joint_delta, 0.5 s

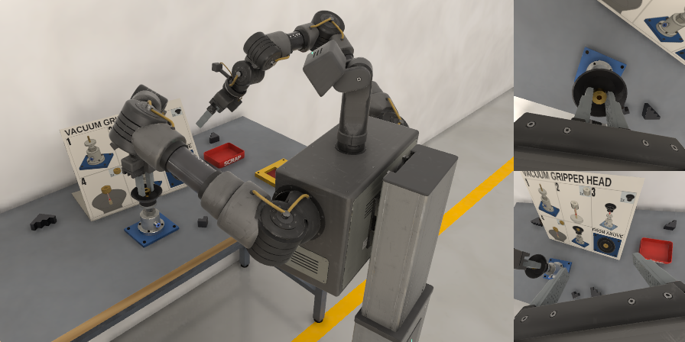R joints 124 27 -101 113 -71 -8 -16, 595 -138 299, 62 15 -77, 22 -97 -1, 110. L joints 112 7 -119 70 -73 30 152, 619 127 154, 0 0 -100, -1 -100 0, 22. Torso joints 710. Base. Camera -357 896 968, 51 -68 -53, -80 -60 0

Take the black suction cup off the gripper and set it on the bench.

R475450506470518486487500 L540532521561496450515491 B500500500
